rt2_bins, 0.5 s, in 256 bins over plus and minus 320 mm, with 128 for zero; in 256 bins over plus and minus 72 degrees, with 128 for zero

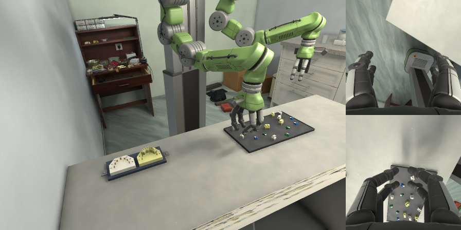R 500 -215 88, -1 -4 -100, -100 7 1, 18, tips 18 -17 147, 18 17 147, -18 17 147, -18 -17 146. L 400 381 122, 0 0 -100, 23 -97 0, 126, tips 18 74 147, 18 -74 147, -18 -74 147, -18 74 147. Base. Camera 843 -742 504, -73 47 -50, 57 81 -7

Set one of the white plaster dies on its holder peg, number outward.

0 146 163 119 131 128 113 220 128 128 128 128 128 128 128 128 128 128 128 128 128 128 128 128 128 128 0 128 128 128 128 128 128 128 128 128 128 128 128 128 128 128
